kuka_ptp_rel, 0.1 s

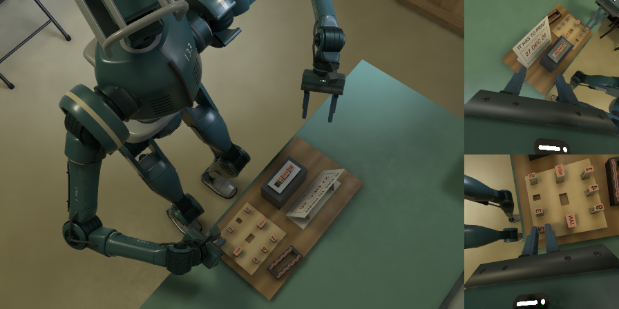R joints 15 41 -20 106 -104 87 -62, 401 -191 53, 0 58 -81, 100 1 0, 15. L joints 98 80 -98 124 -76 51 -22, 419 224 233, 32 -56 -77, -87 -50 0, 60. Torso joints 418. Base. Camera 723 -353 1352, -33 27 -90, 75 66 -7

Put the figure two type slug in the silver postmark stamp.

R: PTP_REL {A1 2.15, A2 -0.95, A3 -0.97, A4 1.43, A5 -0.26, A6 1.26, A7 3.10}
R: GRIP(0.0)
L: PTP_REL {A1 -0.01, A2 0.02, A3 0.00, A4 -0.03, A5 0.04, A6 -0.01, A7 -0.06}
